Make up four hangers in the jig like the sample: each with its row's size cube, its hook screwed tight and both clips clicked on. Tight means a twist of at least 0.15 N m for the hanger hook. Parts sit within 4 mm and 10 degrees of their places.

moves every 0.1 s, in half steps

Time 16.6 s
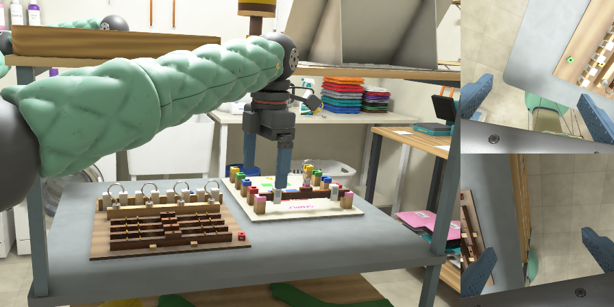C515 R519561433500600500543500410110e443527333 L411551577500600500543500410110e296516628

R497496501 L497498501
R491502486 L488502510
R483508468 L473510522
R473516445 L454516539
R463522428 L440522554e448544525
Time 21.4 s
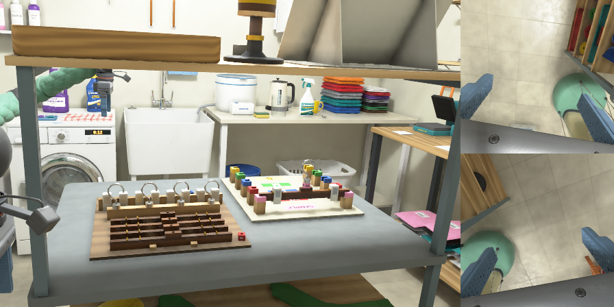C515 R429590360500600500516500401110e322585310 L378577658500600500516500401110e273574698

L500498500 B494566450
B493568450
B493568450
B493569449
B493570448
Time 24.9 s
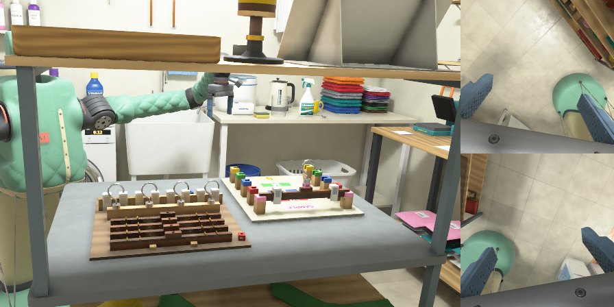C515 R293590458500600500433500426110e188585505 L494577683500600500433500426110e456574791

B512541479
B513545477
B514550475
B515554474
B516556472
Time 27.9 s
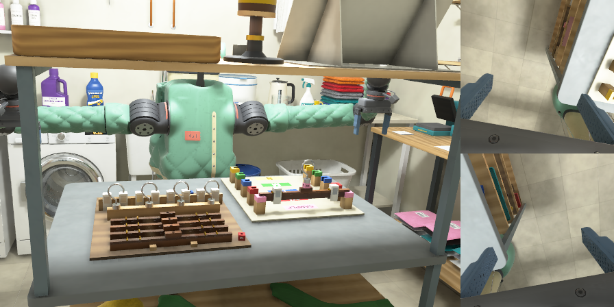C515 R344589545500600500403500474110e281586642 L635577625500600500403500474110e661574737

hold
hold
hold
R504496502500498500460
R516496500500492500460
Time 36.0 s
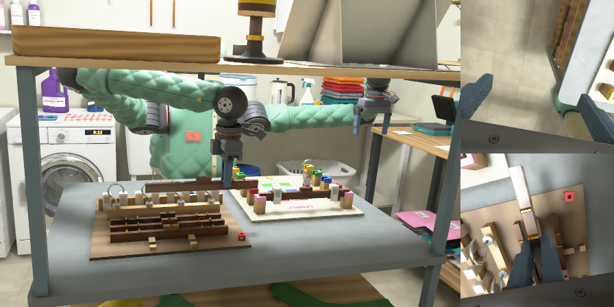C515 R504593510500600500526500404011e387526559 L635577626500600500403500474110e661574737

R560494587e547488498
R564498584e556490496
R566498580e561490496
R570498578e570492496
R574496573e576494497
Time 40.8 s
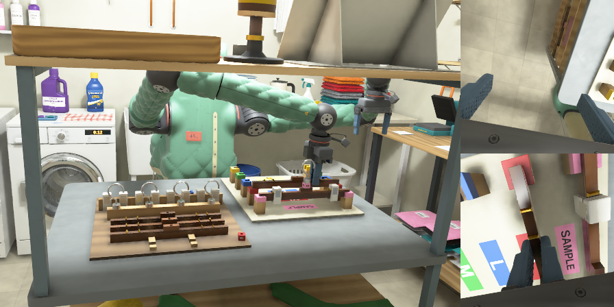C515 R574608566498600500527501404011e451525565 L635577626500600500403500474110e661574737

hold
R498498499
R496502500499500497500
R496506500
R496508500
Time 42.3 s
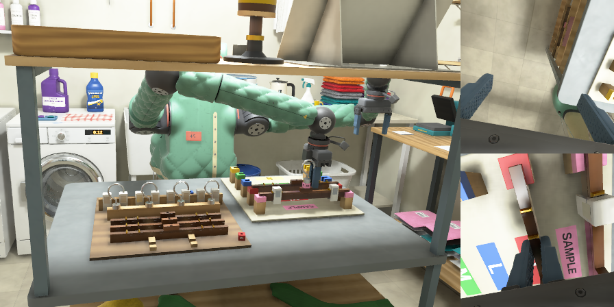C515 R573611566499600501527501404011e450526563 L635577626500600500403500474110e661574737

hold
hold
R497496501500500500521
R497498501
R497500501498500499500
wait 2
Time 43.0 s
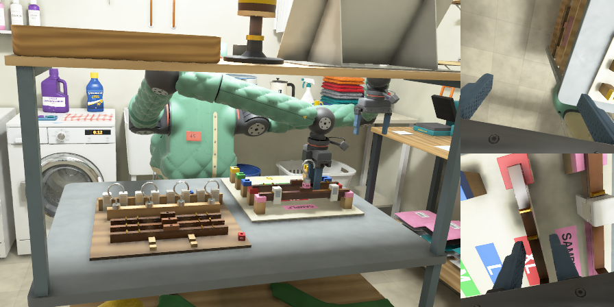C515 R573611566499600500527500404032e450526563 L635577626500600500403500474110e661574737

hold
hold
R497478501
R493456501
R467446494e477484501
R434452488e446480494
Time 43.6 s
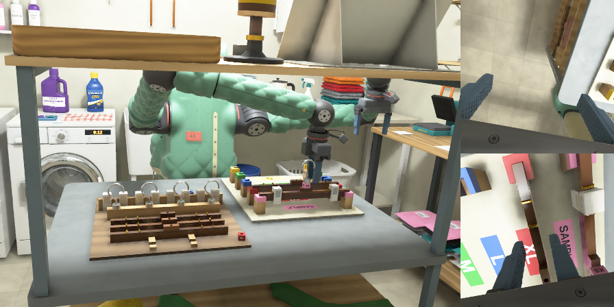C515 R571604565499600500527500404032e446523564 L635577626500600500403500474110e661574737

R409468479e426490486
R395486471e415498482
R396500465e416506483
R399502460e417510485
R405502454e421514487
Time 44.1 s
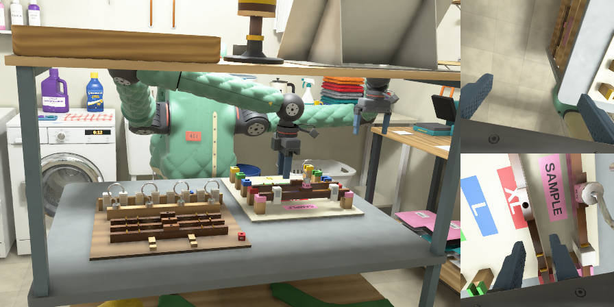C515 R545601556500600500527500404032e420520561 L635577626500600500403500474110e661574737

R405500445e421518487
R409502440e429520489
R412502435e432522491
R419502432e440524493
R419502427e444524495
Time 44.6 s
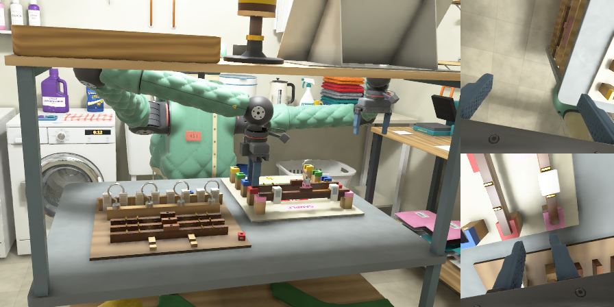C515 R520602539500600500527500404032e397524559 L635577626500600500403500474110e661574737

R421502426500500500500e448526495
R421500426e450526496
R420500425e454526498
R421500426e460524499
R421502424e460524499
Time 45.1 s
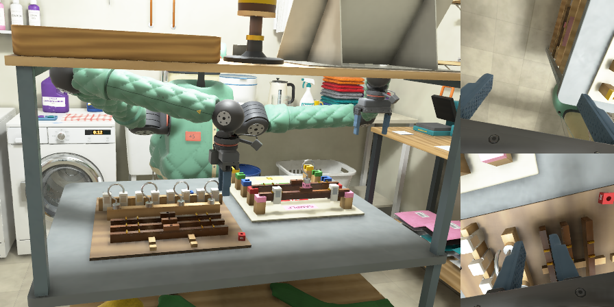C515 R499603518500600500527500404032e380529560 L635577626500600500403500474110e661575737

R423502427e467524498
R420500425e467526498
R419502427e471526498
R422508429e477526497
R426516431e482530495
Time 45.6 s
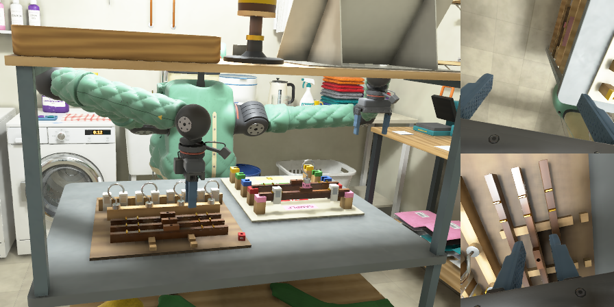C515 R478605498500600500527500404032e368535561 L635577626500600500403500474110e661575737

R442530447e490530493
R460542465e499532488
R480544482e507528488
R493544496e512526486
R499536502e514522487
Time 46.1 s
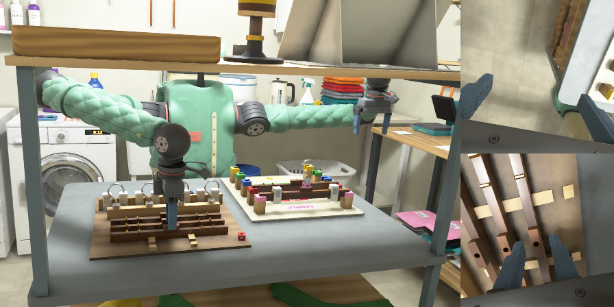C515 R469616489500600500527500404032e365541560 L635577626500600500404500474110e661575737

R498530504e513518489
R496518503
hold
hold
hold
R499496502
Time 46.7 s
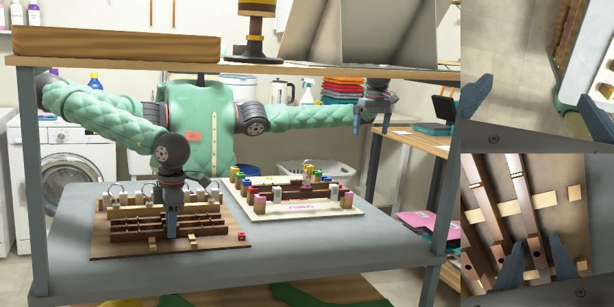C515 R468621489500600500527500404032e365543559 L635577626500600500403500474110e661575737

hold
R499496502
R501498503
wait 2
R497496501
R497496501500500500468
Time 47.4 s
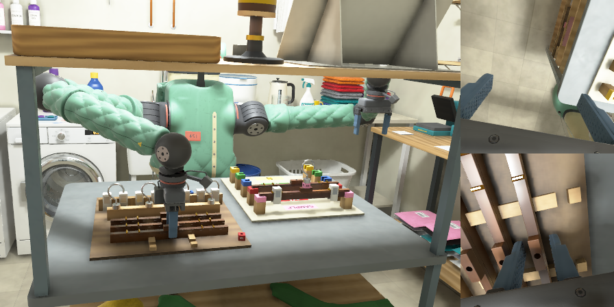C515 R469621489500600500527500404032e365543559 L635577626500600500403500474110e661575737

hold
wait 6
R496498503
hold
hold
R497474501
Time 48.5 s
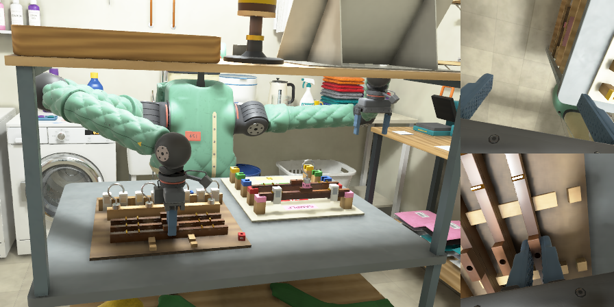C515 R469621489500600500527500404012e365543559 L635577626500600500404500474110e661575737

R500450504
R511428517e516474504
R528420533e525464504
R547426552e531466501
R560446566e538472497
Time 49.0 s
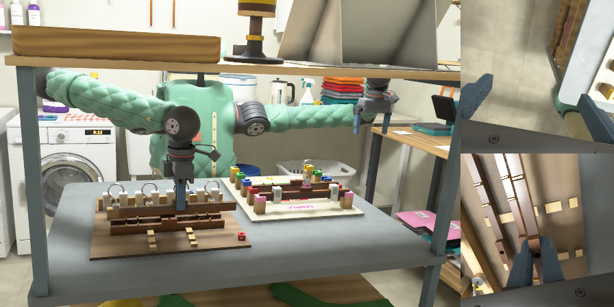C515 R475603496500600500527500404012e367535561 L635577626500600500404500474110e661575737

R567462574e543476496
R569474575e546480495
R570476578e548480494
R570478578e551480493
R571480579e556480493
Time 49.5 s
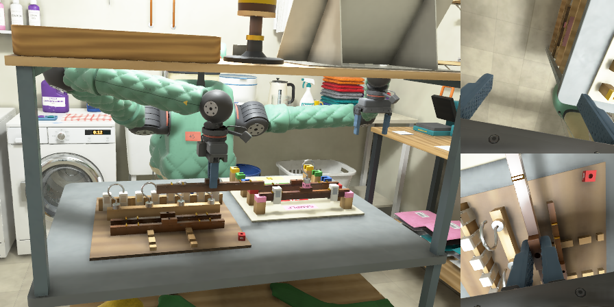C515 R495596516499600500527500404012e377527562 L635577625500600500403500474110e661575737

R571480579e560482494
R570480578e561482496
R571478579e565480496
R572478581e569480498
R570480578e571482499
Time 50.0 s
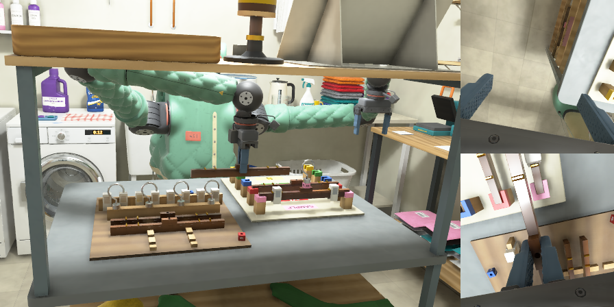C515 R515591538499600500527500404012e392519562 L635577626500600500403500474110e661574737

R570480578e572484500
R571478579e575482504
R570480578e577484505
R570482578e580486507
R571488579e584486508
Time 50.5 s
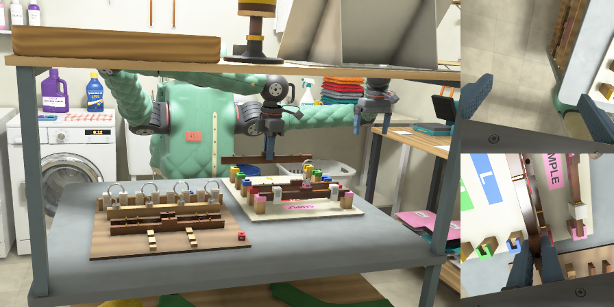C515 R536587559499600500527500404012e411512564 L635577626500600500403500474110e661574737

R570498578e584492508
R569516575e586502505
R560538566e581514500
R542558549e566526495
R522566527e547532489
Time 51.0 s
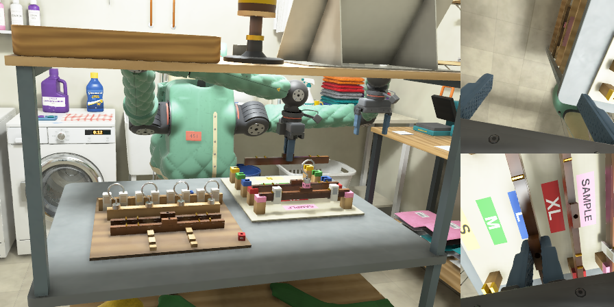C515 R553594577499600500527500404012e430512566 L635577626500600500403500474110e661574737

R507554513e530530486
R498534504e519524490
R497516501e514516494
R497504501
hold
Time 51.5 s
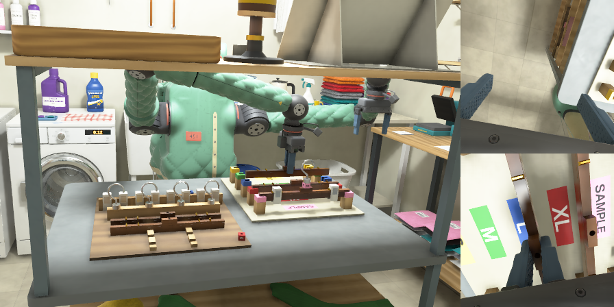C515 R554604578500600500527500404012e433515565 L635577626500600500403500474110e661574737

hold
hold
R499500502500500496500
R501504503501500494500
R501504503
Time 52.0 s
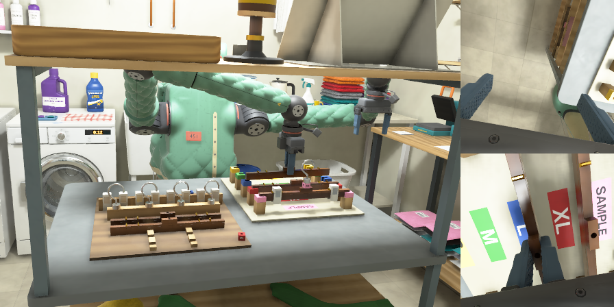C515 R555605579502600501527500404012e432516564 L635577626500600500404500474110e661574737

R499502502
R496500503
R495500504
hold
R496498503
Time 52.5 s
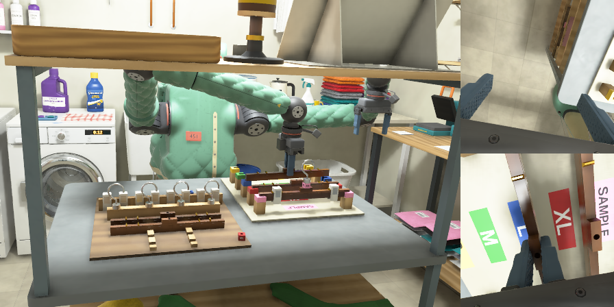C515 R555606579502600501527500404012e432517564 L635577626500600500404500474110e661574737

R495500502
R493502501
R494502499
R496502500
hold
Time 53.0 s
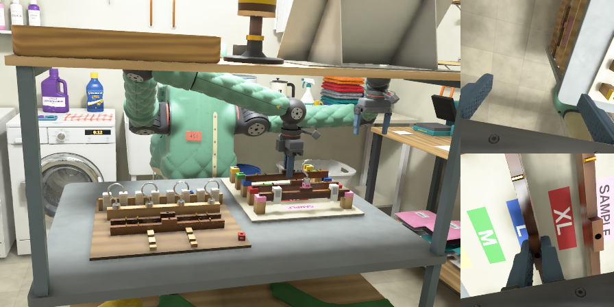C515 R554607579502600501527500404012e431517563 L635577626500600500404500474110e661574737

R498500499500502500500
hold
R496498498499502502500
hold
R498498499
R497502501499500502500
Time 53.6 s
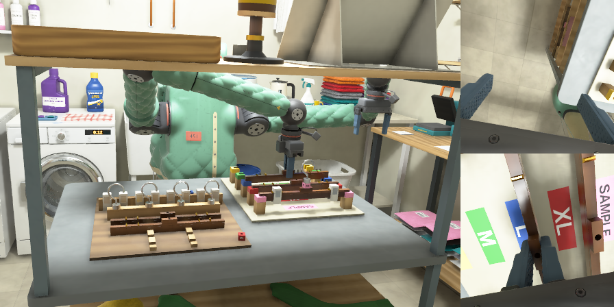C515 R554607579502600501526500403012e432518563 L635577626500600500403500474110e661574737

R498506504
R498508504
R499506502
R499506502499500502500
R499506502
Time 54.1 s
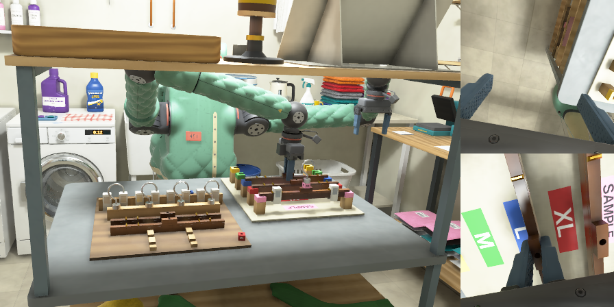C515 R554610579499600500526500403012e434519563 L635577626500600500403500474110e661574737

hold
hold
R497498501500500500500
hold
hold
hold
R497496501
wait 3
R497498501500500500520
hold
R499500502499500497500
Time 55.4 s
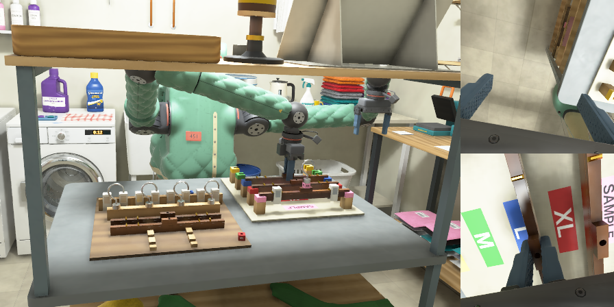C515 R554610579499600500526501404012e434519563 L635577626500600500403500474110e661574737

hold
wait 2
R496496503
R496482503
R496460500
R479446484e483490502
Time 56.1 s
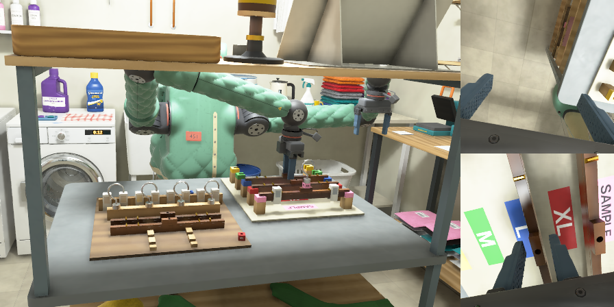C515 R554607579500600500526500404032e432518563 L635577626500600500403500474110e661574737

R454446462e458490498
R434458445e440500493
R424476435e434510488
R421486431e432516487
R421490431e434518488
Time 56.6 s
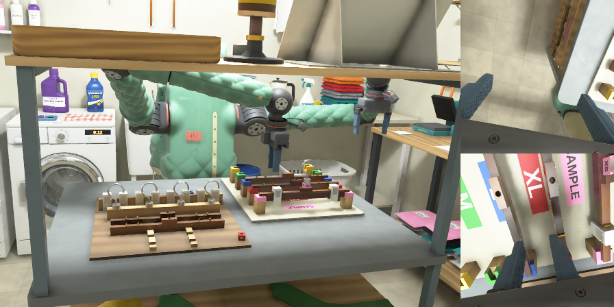C515 R538598564500600500526500404032e413516562 L635577625500600500403500474110e661574737

R421492431e435520490
R420490433e436520493
R420492433e439520495
R419492430e441522496
R421492431e443522497
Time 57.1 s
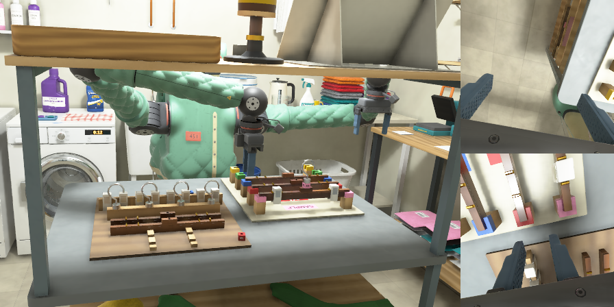C515 R517596544501600500526500404032e392520562 L635577626500600500403500474110e661574737

R421492431e446522499
R421490431e450522500
R419492432e452522501
R419492432e454522501
R421490431e459522501
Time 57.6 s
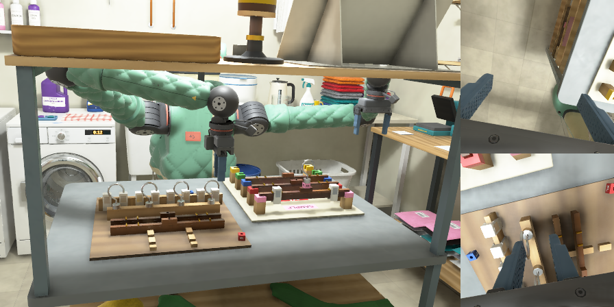C515 R497595527500600500526500404032e374525563 L635577626500600500403500474110e661575737

R421494431e463522501
R420498433e466526500
R422508434e470526500
R426522435e474530498
R434540442e480536491
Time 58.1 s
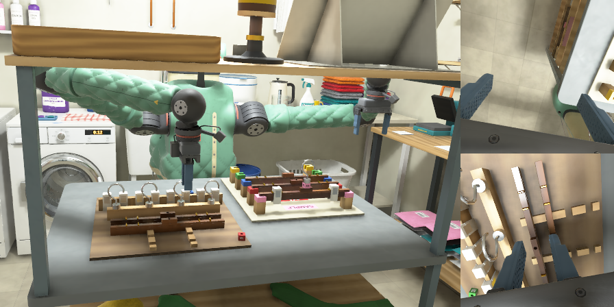C515 R474597506500600500526500404032e362531565 L635577626500600500403500474110e661575737

R447558456e489540487
R463568471e496538486
R482562486e506532485
R493550496
R496544503
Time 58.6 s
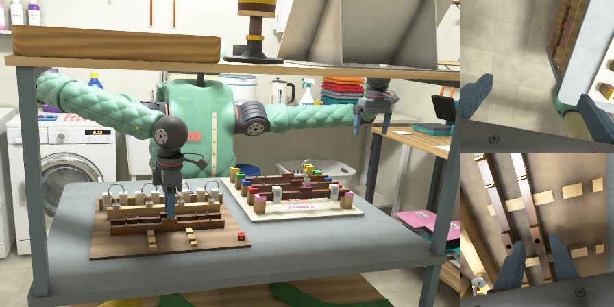C515 R466614499500600500526500404032e358539563 L635577626500600500404500474110e661575737

R496536503
R497530501500500500500
R497518501
hold
R498498504
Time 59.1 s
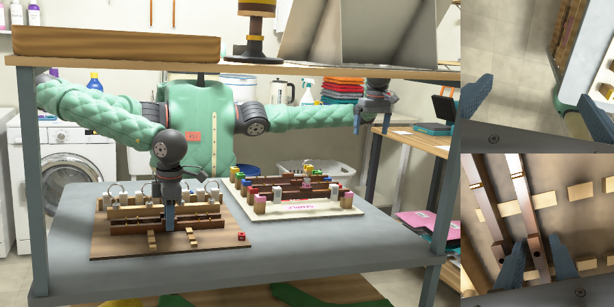C515 R466621499500600500526500404032e358543562 L635577625500600500403500474110e661575737

hold
R497498501500500500468
hold
hold
hold
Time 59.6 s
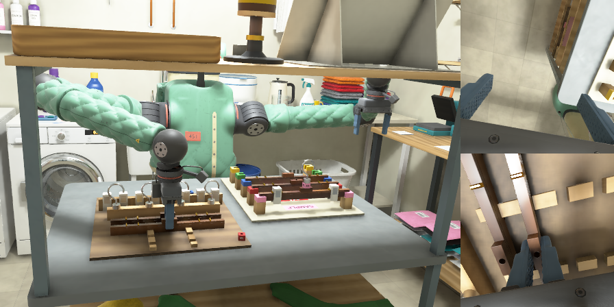C515 R466621499500600500526500404012e358543562 L635577626500600500403500474110e661575737

hold
hold
R499472502e512488499
R500444504e512478502
R504418509e513470505
R511404517e517464507
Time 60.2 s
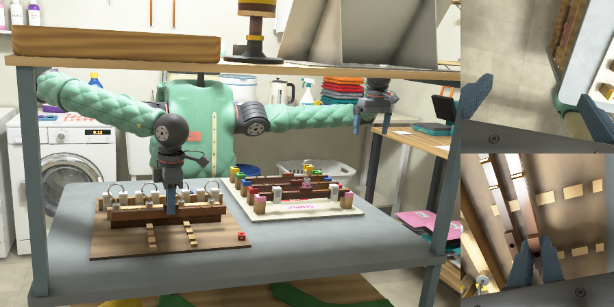C515 R467608500500600500526500404012e358538564 L635577626500600500404500474110e661575737

R527404535e524460506
R541416551e530464503
R554436565e537468499
R562456576e540472497
R568474581e547476493
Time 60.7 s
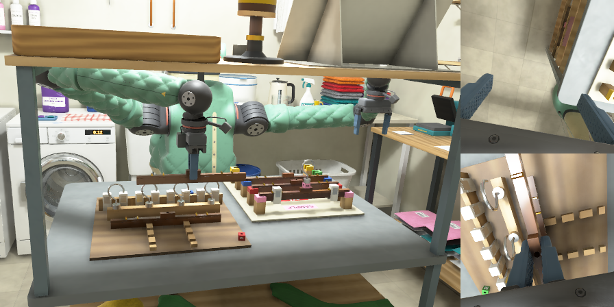C515 R479591514500600500526500404012e364527566 L635577626500600500404500474110e661575737

R567488583e550480491
R567498583e551484489
R569504584e557486487
R569508584e561488487
R569508584e566488487
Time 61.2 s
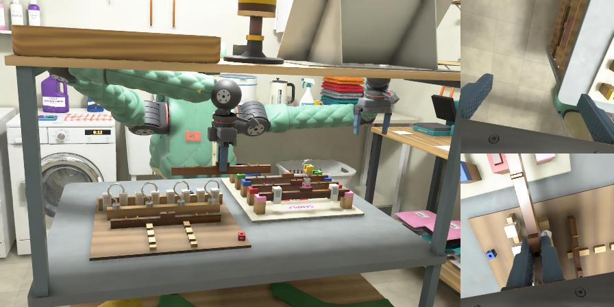C515 R501592539500600500526500404012e376521565 L635577626500600500403500474110e661575737

R570508585e569488489
R570508585e574488489
R568508586e577488491
R567506583e578488494
R569508584e584490495
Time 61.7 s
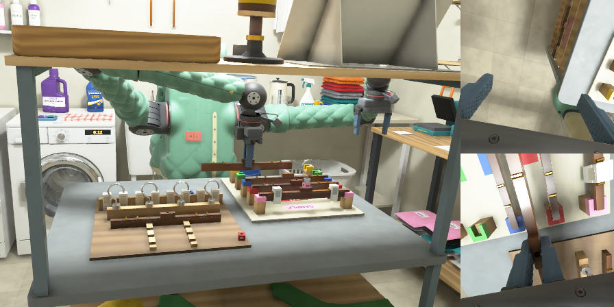C515 R520595562500600500526500404012e394515564 L635577626500600500403500474110e661574737

R570508585e590490498
R569508587e590490501
R567508583e591494503
R567508583e592494506
R567510583e596496508
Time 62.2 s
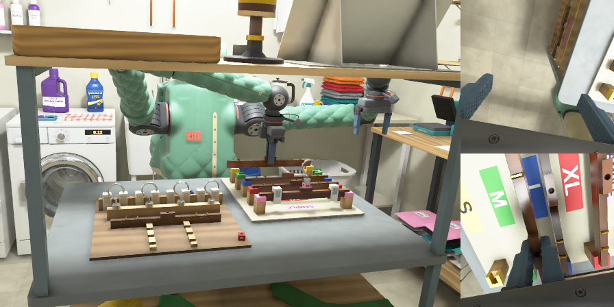C515 R540598585500600500526500404012e417511566 L635577626500600500403500474110e661574737

R559512572e587502508
R545516556e572508505
R528522537e553514499
R509524516e532516495
R500516504
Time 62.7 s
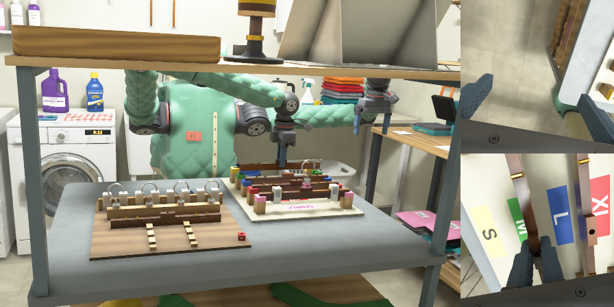C515 R549604595500600500526500404012e432511567 L635577625500600500403500474110e661574736

R497502501
hold
hold
hold
R499500502501498498500
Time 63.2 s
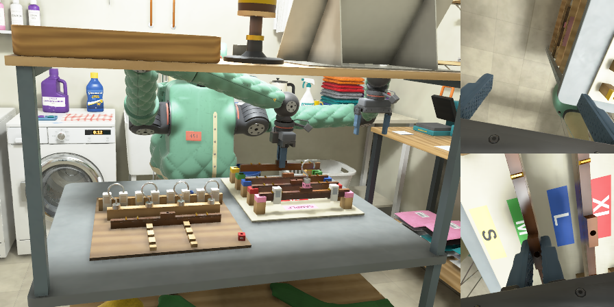C515 R550604595500600500527500404012e432511567 L635577626500600500404500474110e661574737

R499504502500498496500
R499504502500500496500
R497502501
R497500501501500498500
R498498504
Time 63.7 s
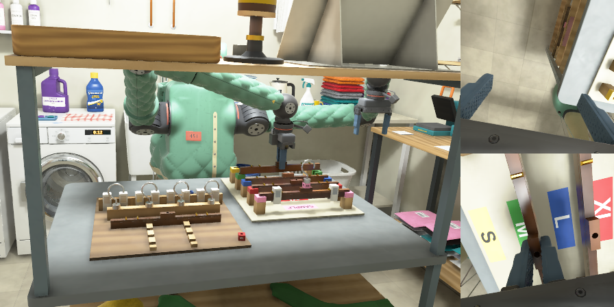C515 R550606595502600501527500404012e431512566 L635577626500600500403500474110e661574737

R497500505501502498500
R495500504
R495500502500500500500
R493502501
R493502501
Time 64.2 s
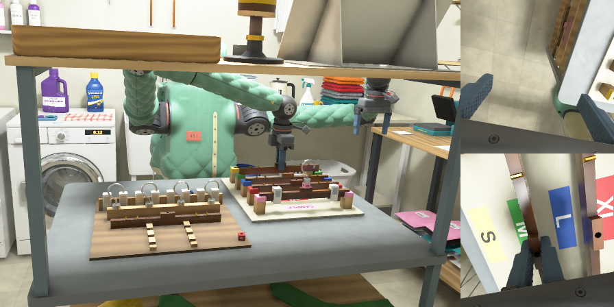C515 R549607596502600501527500404012e431513566 L635577626500600500403500474110e661574737

R496502500499500502500
hold
R498500499
R497500496500502500500
hold
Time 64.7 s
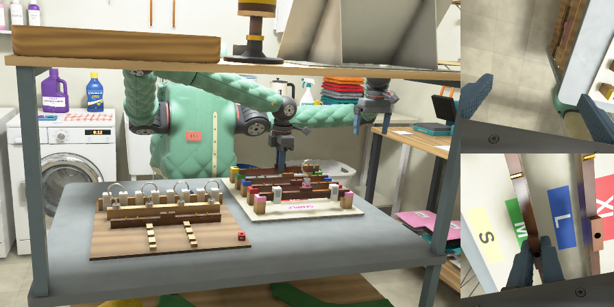C515 R549607595502600501526501404012e431513566 L635577626500600500403500474110e661574737

R498498499499502502500
R498500499
R499502502
R498504504497500501500
R498506504
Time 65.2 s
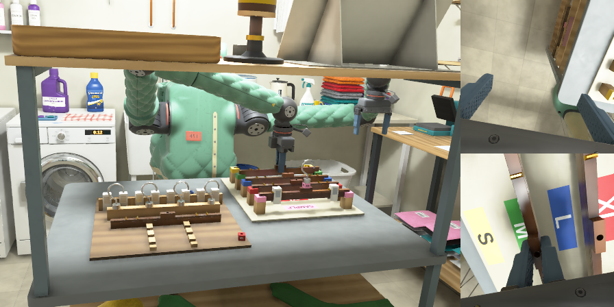C515 R549609595501600500526500403012e432513566 L635577625500600500403500474110e661574737

R499508502
R499508502e517510498
R497504501499500502500e516506500
Re513508498
R497500501
hold
R497498501
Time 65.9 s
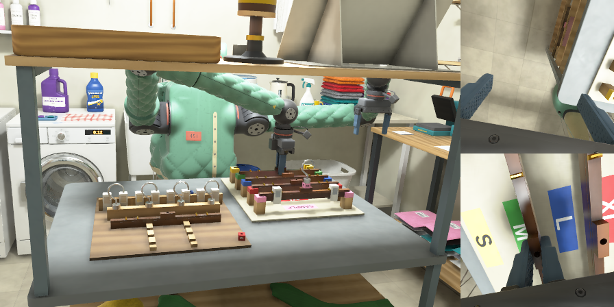C515 R549610595500600500526500403012e433513566 L635577626500600500403500474110e661574737

hold
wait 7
R497498501500500500520
hold
R499500502
hold
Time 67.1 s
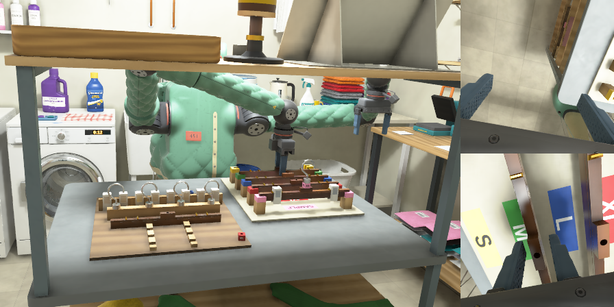C515 R549611595500600500526500403032e433514566 L635577626500600500403500474110e661574737

hold
R496496503
R496488503
R497468501
R489446494
R474428477e464486504
